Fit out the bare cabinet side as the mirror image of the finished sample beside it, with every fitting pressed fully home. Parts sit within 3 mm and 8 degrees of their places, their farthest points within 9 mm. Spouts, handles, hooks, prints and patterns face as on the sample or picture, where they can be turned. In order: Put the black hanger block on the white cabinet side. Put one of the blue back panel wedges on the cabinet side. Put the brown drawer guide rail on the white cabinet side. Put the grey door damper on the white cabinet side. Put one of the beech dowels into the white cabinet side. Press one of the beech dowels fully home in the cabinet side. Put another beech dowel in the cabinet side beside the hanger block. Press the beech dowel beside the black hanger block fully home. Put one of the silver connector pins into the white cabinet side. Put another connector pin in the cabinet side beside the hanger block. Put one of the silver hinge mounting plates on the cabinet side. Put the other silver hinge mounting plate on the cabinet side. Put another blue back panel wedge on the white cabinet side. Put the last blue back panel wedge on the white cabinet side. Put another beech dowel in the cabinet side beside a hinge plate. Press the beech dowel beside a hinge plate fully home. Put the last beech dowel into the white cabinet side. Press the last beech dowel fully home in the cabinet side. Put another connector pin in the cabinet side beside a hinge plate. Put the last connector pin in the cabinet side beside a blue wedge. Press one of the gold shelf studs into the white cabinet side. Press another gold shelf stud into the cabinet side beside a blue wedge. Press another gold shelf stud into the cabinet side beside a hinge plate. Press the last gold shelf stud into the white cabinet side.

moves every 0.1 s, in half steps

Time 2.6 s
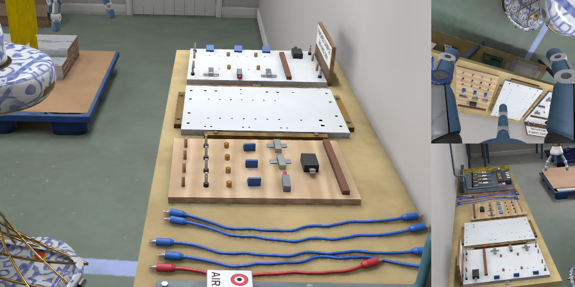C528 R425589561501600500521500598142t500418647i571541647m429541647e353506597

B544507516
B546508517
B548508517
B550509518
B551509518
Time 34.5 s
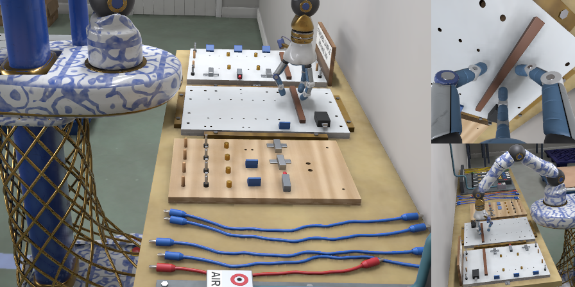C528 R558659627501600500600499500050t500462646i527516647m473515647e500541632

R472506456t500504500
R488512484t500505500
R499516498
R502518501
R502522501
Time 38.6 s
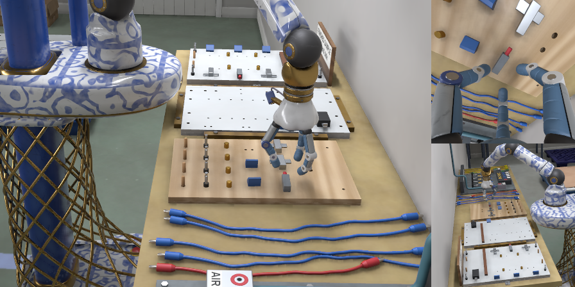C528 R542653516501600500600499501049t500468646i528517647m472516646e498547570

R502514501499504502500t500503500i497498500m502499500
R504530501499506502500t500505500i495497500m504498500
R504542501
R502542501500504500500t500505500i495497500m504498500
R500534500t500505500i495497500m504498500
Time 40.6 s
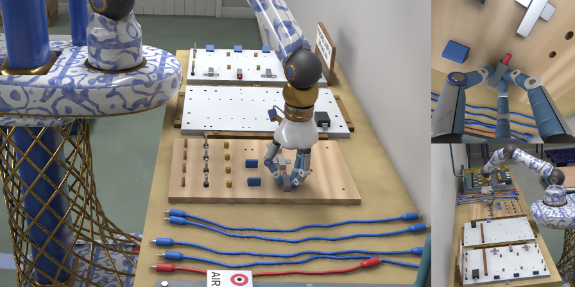C528 R543664517500600500600500497013t500475647i507504647m492505647e501554568

Rt500502499i497498499m502499499
Rt500509497i489493494m508495494
R500498500t500515494i481489488m516490488
R500488500t500519492i478487484m521488484
R499474502i479488484
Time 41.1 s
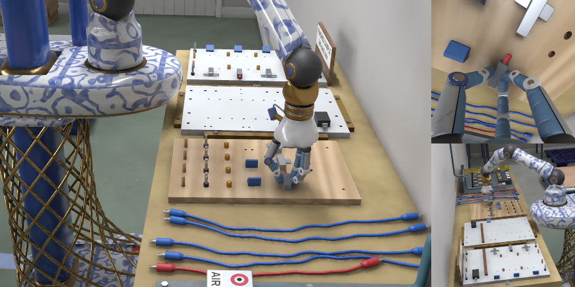C528 R543663517500600500600500497008t500477646i505503646m494503646e501553569

R498458508
R497446518i479488484
R492444546
R489452576
R486470600
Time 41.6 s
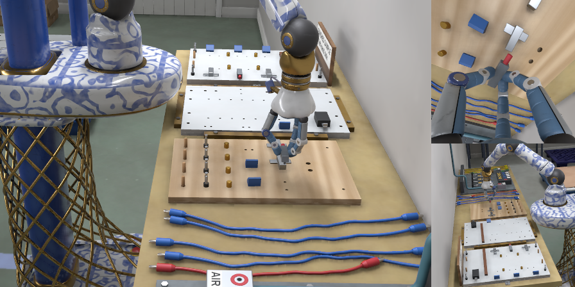C528 R541650528500600499600500497008t500477646i505503646m494503646e497542576

R484486608
R483496610
R483500612
R485500612501498502500
R485500612e485472562
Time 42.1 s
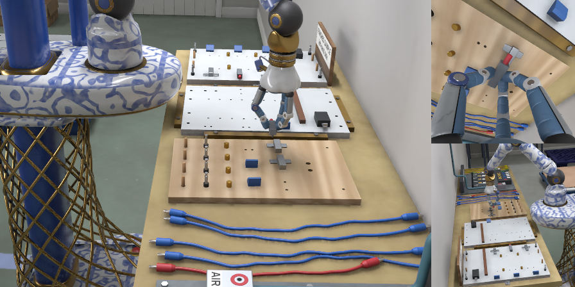C528 R537649557500600499600500498008t500477646i505503646m494503646e493530593

R483500612e485474562
R483500612e482476559
R483500610e479480554
R483500610e477482554
R485500612e477484554
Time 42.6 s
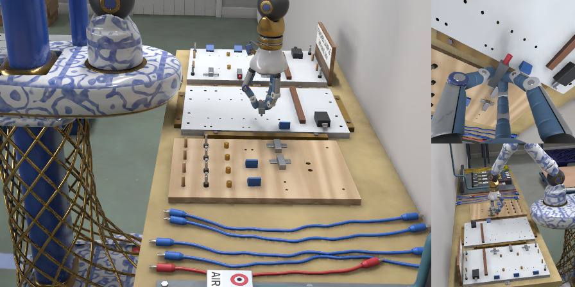C528 R533649587500600499600500498008t500477646i505503646m494503646e488524608

R485498612e479486554
R485500610
R483500610
R483500612500498500500
R483498612
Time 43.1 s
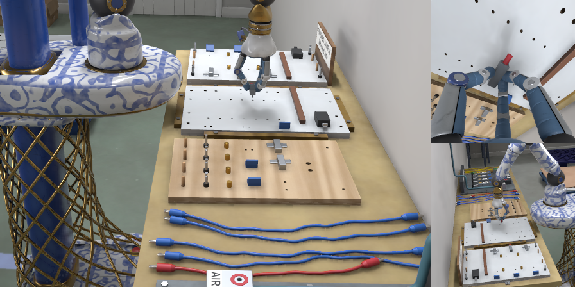C528 R529649616500600499600500499008t500477646i505503646m494503646e482521623

R483500612
R484500608
R486502602
R486508594
R490520574
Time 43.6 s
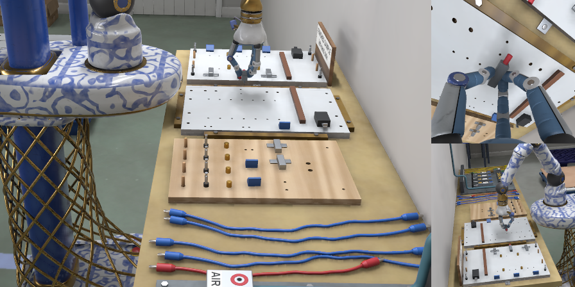C528 R525651643500600499600500499008t500477646i505503646m494503646e477522636

R493530552502498501500
R496530528
R497526510
R500516500
hold
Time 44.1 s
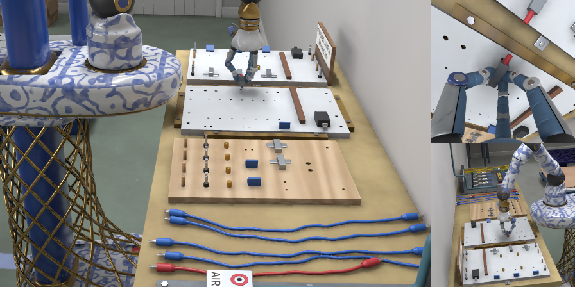C528 R524657648500600500600500500008t500477646i505503646m494503646e480526640

hold
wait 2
R499510498502500501500
R499518498504500501500
R499520498504500501500
R498516499
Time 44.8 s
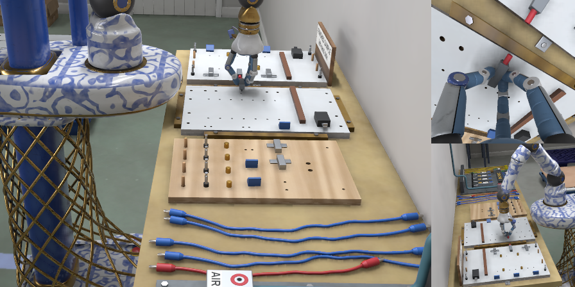C528 R524660648499600502600501500008t500477646i505503646m494503646e483528639

R500512500
R500510500
R500508500
hold
hold
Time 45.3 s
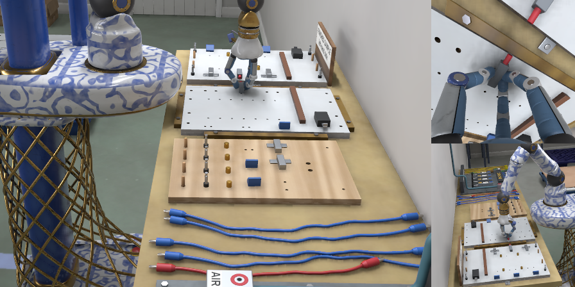C528 R524662648499600502600501500008t500477646i505503646m494503646e485529639

hold
R500504500t500525486i471483473m529484474
R500510500t500530482i466480465m533481467
R500516500t500530482m534481467
R501518498
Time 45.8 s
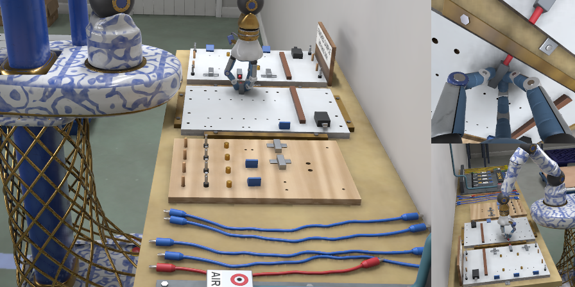C528 R524664648499600502600501500007t500478645i504503646m494504645e486530640

R501524498
R502528499
R500528500
Rm533481468
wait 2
R501512498t500516493i481488485m519489486
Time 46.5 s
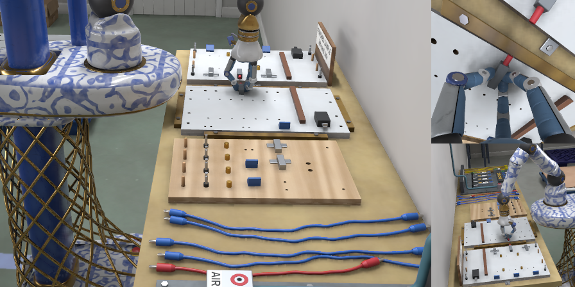C528 R524664648499600502600501500006t500478645i504503645m495503645e486530640

R501498498t500501500i499500500m501500500
R500496500t500499500i501500500m499500500
Rt500499500i501501500m499501500
R500500500500500500500t500499499i501500499m499500499
R500498500t500498499i501501499m498501499
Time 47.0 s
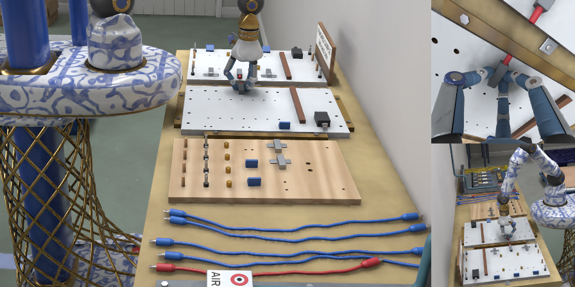C528 R524664648499600502600501500012t500475645i506505646m492505646e486530640

R500490500t500491500i511506500m489506500
R500480500t500484501i520511501m481510501
R501470498t500488501i519510501m483510501e479484502
R499468498t500495501
R500476500t500501500i506503500
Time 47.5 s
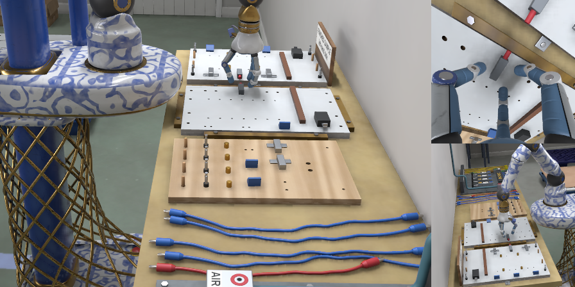C528 R524658648499600502600501500050t500461646i526515647m474515646e482527639

Rt500503500m498501500
Rt500504500
Rt500505500
Rt500502500
R499492498t500503500i496497500m504498500
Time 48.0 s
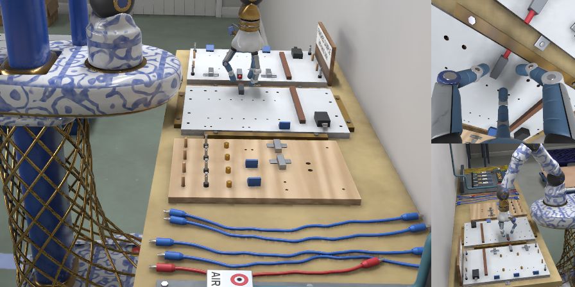C528 R524657647499600502600501500049t500466646i527516647m473516646e481526639

R497480491t500508500
R491472474t500511500i496497500
R485470454t500506500i496498500m503498500
R477476430t500504500i496498500m503498500
R472486412t500499500i499500500m500499500
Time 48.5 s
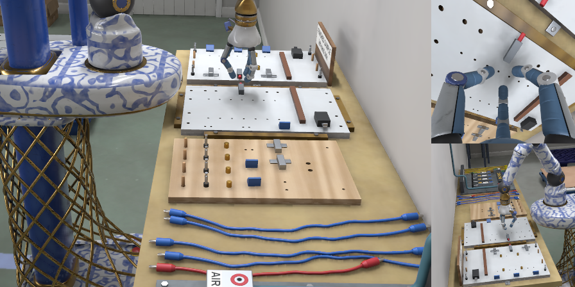C528 R520651636499600502600501500034t500476646i521512647m478513646e476521632

R468494400t500506498i493496497m507496497
R465498393498500499500t500501500i499499500m502499500
R464500393t500505499i493496498m506496498
R463500395t500511496i485491493m514492494
R463500395t500501500i497499499m502499500
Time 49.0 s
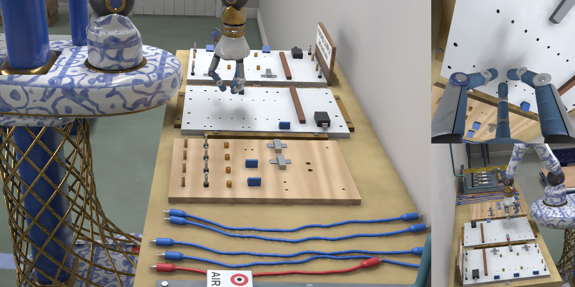C528 R511650609500600502600500500012t500484643i510506642m488507642e474516617

R461500394t500495502i506504503m495503503
R461500394
R459500394
R459500395
R458500397498500499500
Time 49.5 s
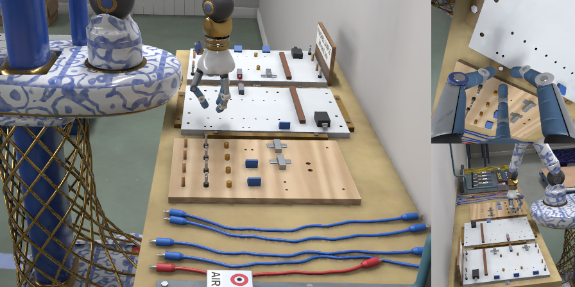C528 R500650581500600502600500500029t500477646i519512647m481511647e472514602

R456500397i501500500
R456500397
R456500399
R458500404496502501500
R462502413
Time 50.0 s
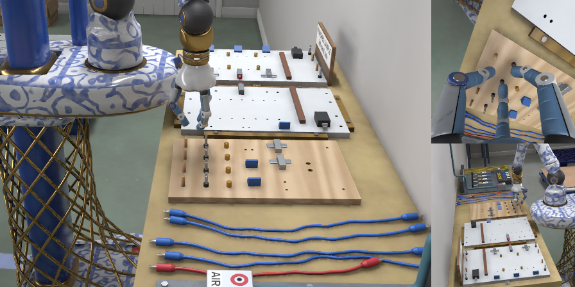C528 R489650555500600501600500499030t500477646i520511647m480511647e469515588

R466504425498500499500
R475510444
R484518464
R493518483e515514486
Re511506499
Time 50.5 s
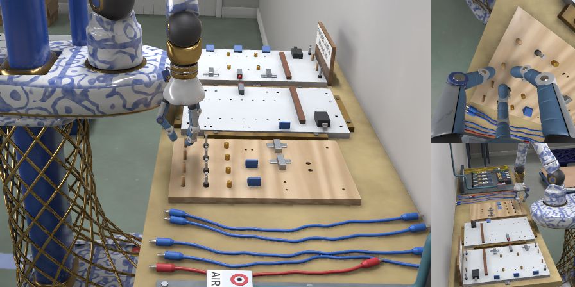C528 R484653544500600501600500499030t500477646i520511647m480511647e469518579

hold
hold
R500502500i499500500m501500500
R502514499498500499500t500505500i495497500m504498500
R502526499
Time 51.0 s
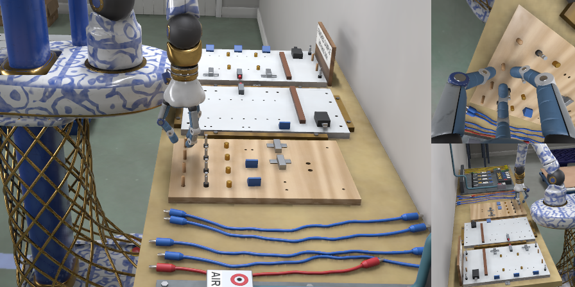C528 R484655544500600500600500500025t500479647i518510647m482510647e470519579

R500536500t500505500i495497500m504497500
R500536500t500505500i495497500m504497500
R500530500t500505500i495497500m504497500
R500522500t500505500i495497500m505498500
Rt500505500i495497500m505498500
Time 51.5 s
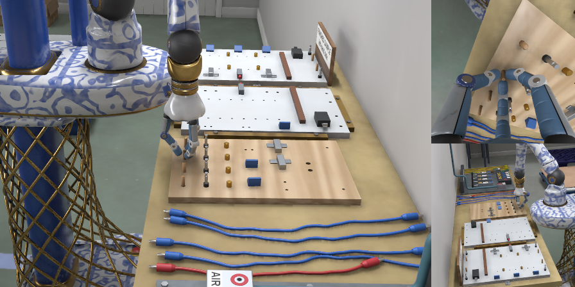C528 R484663544500600500600500500012t500486646i511507647m487507647e474524572

Rt500505500i495497500m505497500
Rt500505500i495497499m505497500
R502500501t500501500i498499499m501499499
Rt500504498i494496496m506497496
Rt500507495i489494493m510494493
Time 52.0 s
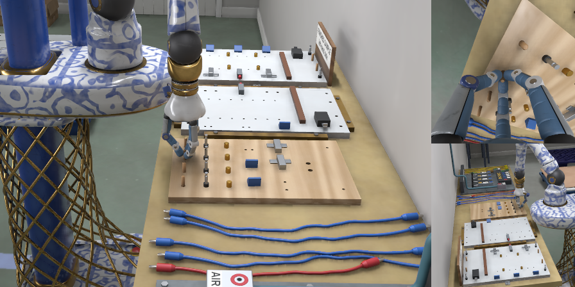C528 R484663544500600500600500500004t500490647i508504647m491505647e474524572

Rt500510494i487492491m513492492
Ri487493492
R500498500m512493493
R500488500
R500474500
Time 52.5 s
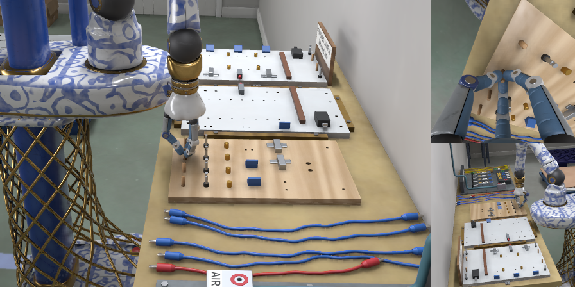C528 R484662544500600500600500499003t500490646i507504646m491505646e473524572

R505456506
R513444512
R536446532499500502500
R560456552
R576472565
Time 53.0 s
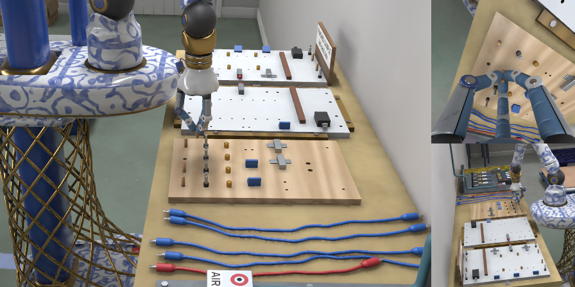C528 R493649552500600499600500500003t500490646i507504646m491505646e471517587

R583488571
R584498574
R586500574
R584500574
R584500574
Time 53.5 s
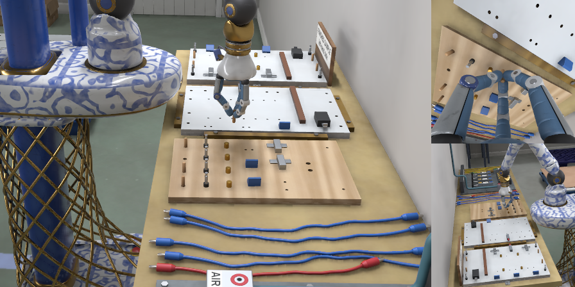C528 R515649571499600499600501499003t500490646i507504646m491505646e479518599

R586500574
R586500574
R586500574
R586500574e535526548
R584500574
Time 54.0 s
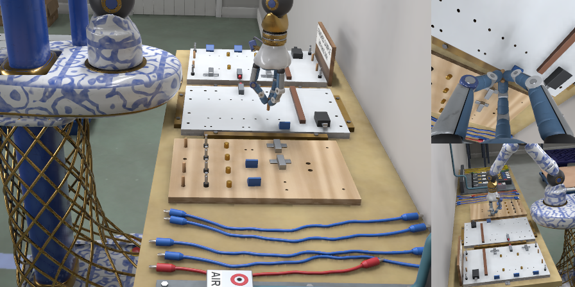C528 R538649591499600499600501499003t500490646i507504646m491505646e488524611

R584502574
R585502572
R587500572
R586500574
R584500574
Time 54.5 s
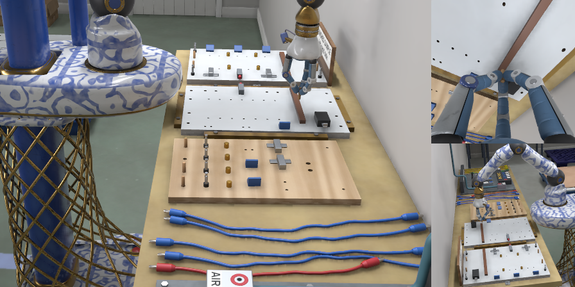C528 R561649610499600499600501499003t500490646i507504646m491505646e497534622

R584500574
R585502572
R582504569
R573508562
R557520547
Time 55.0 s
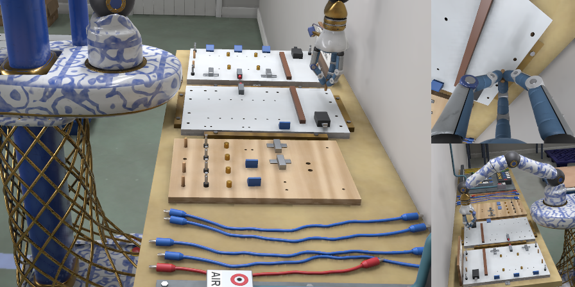C528 R581650628499600499600501499003t500490646i507504646m491505646e507550629

R541530531i489493493
R522532517
R509526505
R502516501
R501506498500500500500
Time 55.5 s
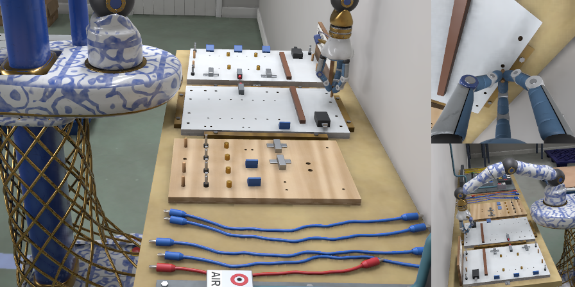C528 R585657631500600499600500499003t500490646i507504646m492505646e511559630

hold
hold
hold
hold
R497510503497500497500
R494518505493500496500
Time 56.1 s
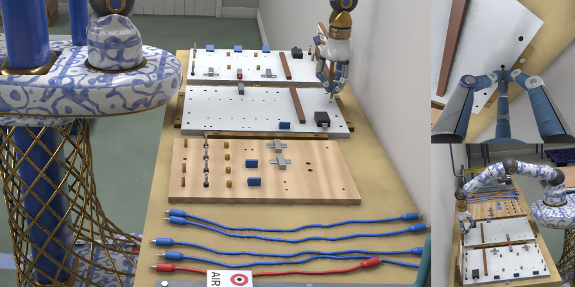C528 R585658632501600498600499499003t500490646i507504646m492505646e511559631

R496518505493500496500
R499514502
R501512498
R499512498
hold
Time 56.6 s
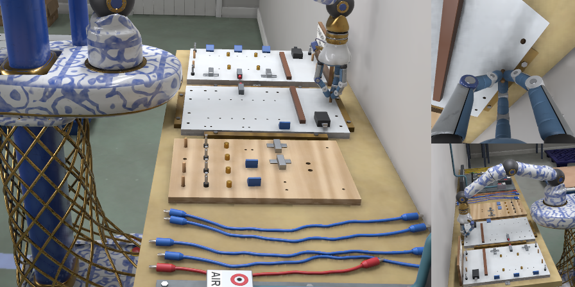C528 R585661632503600496600497500002t500491646i507504646m492505646e511561633

hold
R500504500
hold
Rt500507497i491495495m509495495
Rt500502499i497498499m503498499
Rt500499500i501500500m499500500
Rt500499500i501501500m499501500
Rt500498500i502501500m498501500
Rt500498500i502501500m498501500
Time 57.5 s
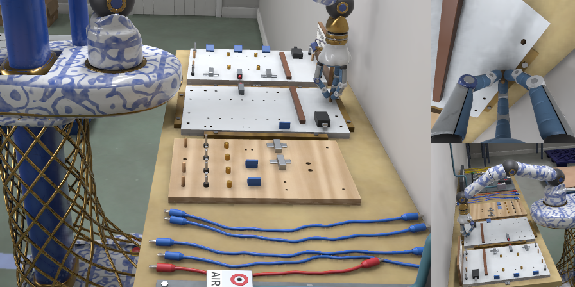C528 R585662632502600495600498500007t500489646i509505647m490506647e511561633

Rt500497500i503502500m497502500
Ri504502500m498501500
hold
Rt500499500
R500498500
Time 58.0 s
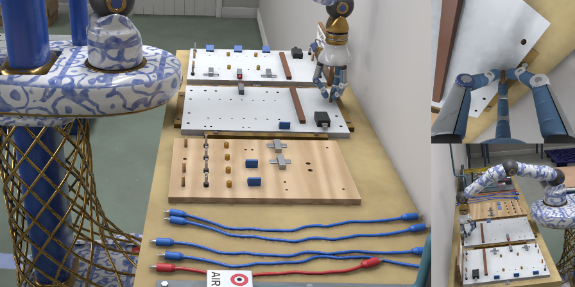C528 R585662632502600496600498500014t500485646i513507647m487507647e511561633

R501488498502500501500t500499500
R502476499506500502500
R507470498507500504500
R511472497505500504500
R509484498
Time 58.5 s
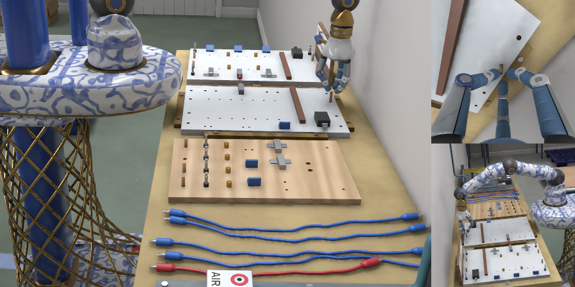C528 R586656631500600499600500499014t500485646i514507647m487507647e512560630

hold
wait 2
Rt500504500i495498500m504498500
hold
Rt500504500i495497500m504497500
Rt500504501i495497500m505497500
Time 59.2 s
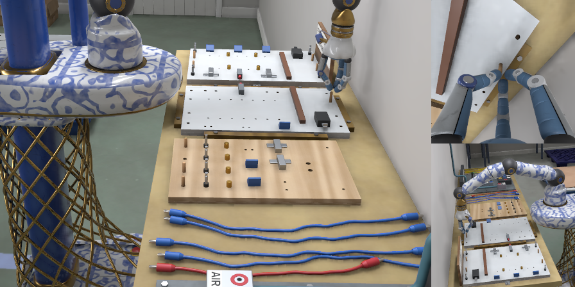C528 R586656631500600499600500499006t500488646i509506647m491505647e512560630

Rt500504501i495497500m505497500
Rt500505500i495497500m505497500
Rt500502499i497498499m503499499
R498502499t500506497i493496496m507496496
R498508499
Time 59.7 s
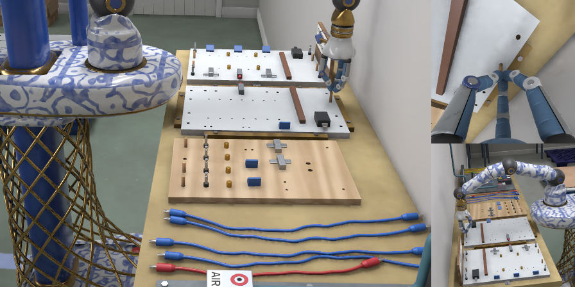C528 R586656631500600499600500499000t500492647i506503648m494503647e512560630

R496516501i493496496
R496522501
R496526501t500507497i490495495m509495495
R496532499i490494494
R498532499
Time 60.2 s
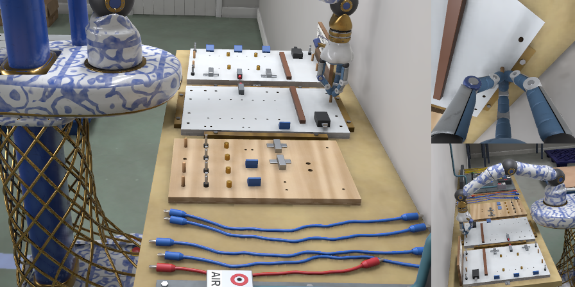C528 R585659631501600499600499499000t500495645i506505648m494505648e512561630

R498532499t500504498i491494494
Rt500504499i491493494
hold
hold
R502514501t500501500i493494495m507494495
R504496499t500493502i501498498m499499498
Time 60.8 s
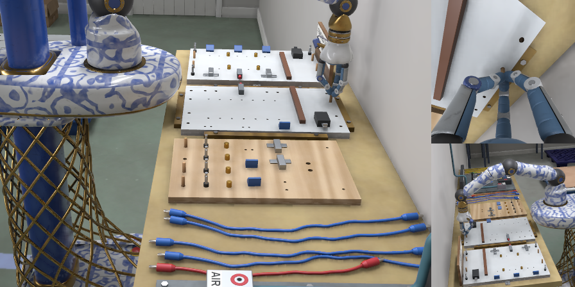C528 R585659631500600500600500499000t500496645i506506648m494505648e512561630

R504482499t500485502i510504499m489504499
R499470498t500483501i513507499m487507499
R485460487e483462501
R469462470t500494500e476446497
R449474449e471436487
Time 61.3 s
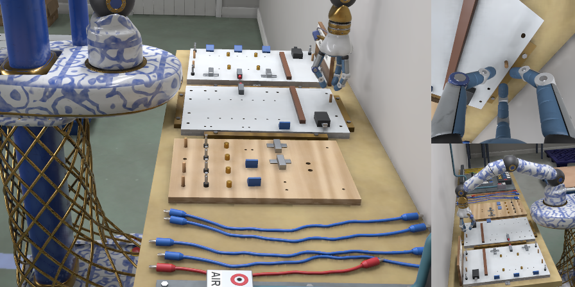C528 R583652629500600499600500500028t500477647i518511646m482511646e509554630

R432490429e467432477
R422498420e465436471
R420498419e466442467
R420500419e469448464
R420500419e470454462
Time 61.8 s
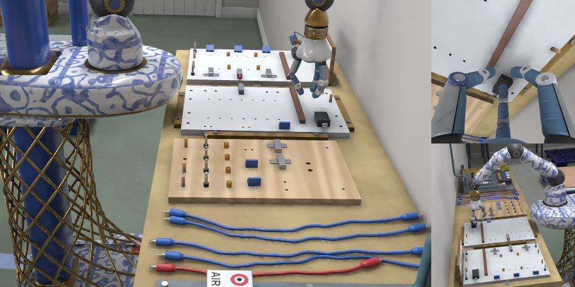C528 R563651609501600500600499499030t500477647i520512646m481512646e500537622

R422500420e470460460
R420500419e470464460
R420500419e471466458
R420500419e472470456
R422500420e472474456
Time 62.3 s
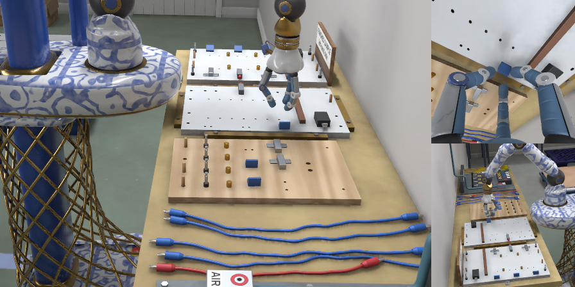C528 R542651588501600500600499499030t500477647i520512646m481512646e492528610

R421500422e472476456
R421500422500500500500e472480454
R420498419e473482452
R420500419e473486452
R420500419
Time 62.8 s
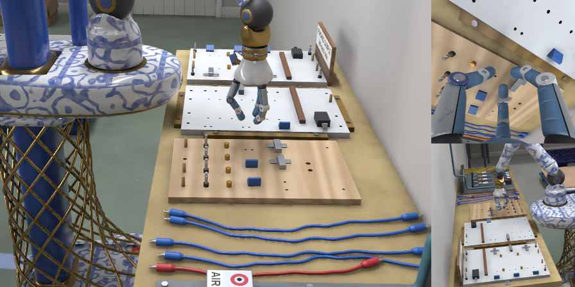C528 R521651567501600500600499500030t500477647i520512646m481512646e484522597

R422500420
R422500420
R420500419
R422500420
R423500422
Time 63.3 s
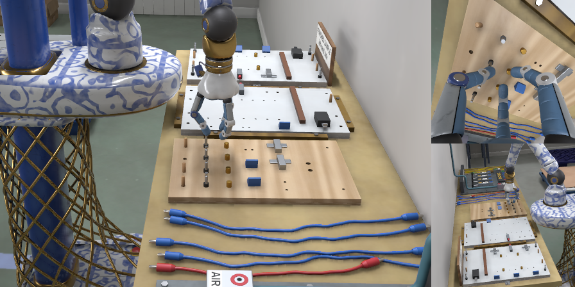C528 R501651546501600500600499500030t500477647i520512646m481512646e476520584

R428500426
R436502435
R447504446500500500500
R463512464
R477518478
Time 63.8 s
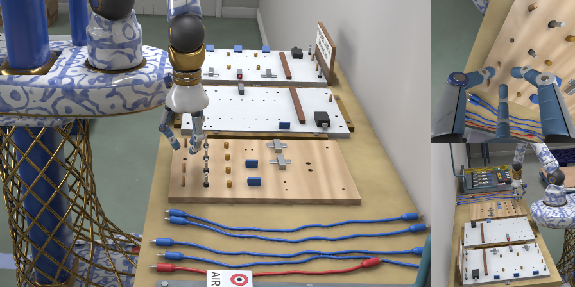C528 R485652531501600500600499500030t500477647i520512646m481512646e470522573

R491512489
R499504498
R500500500
hold
R500502500t500503500i498499500m501499500
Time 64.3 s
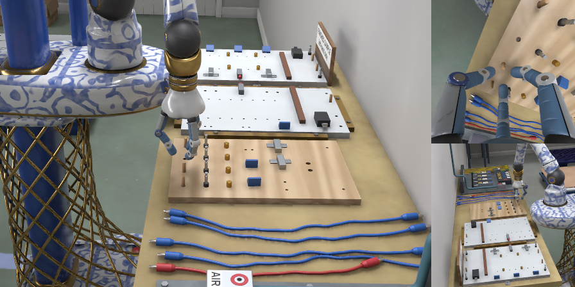C528 R484654529501600500600499500030t500477647i520512646m481512646e470523571

R501512502t500505500i497498500m503498500
R501524502499500502500t500505500i497498500
R500534500t500505500i496498500m503498500
R500536500t500505500i496498500m503498500
R499530502t500505500i496498500m503498500
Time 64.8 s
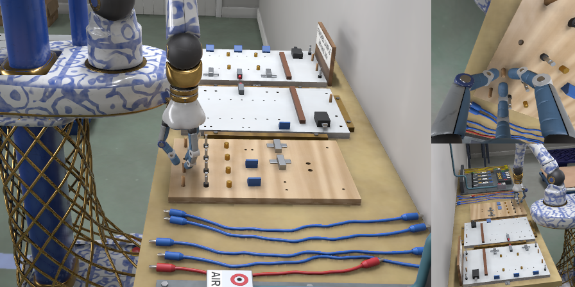C528 R484661529500600500600500500018t500485647i515509646m484509646e473526567

R499520502t500505500i496497500m504498500
R500510500t500505500i496497500m504498500
Rt500505500i496497500m504498500
Rt500505500i496498500m504498500
Rt500505500i496498500m504498500
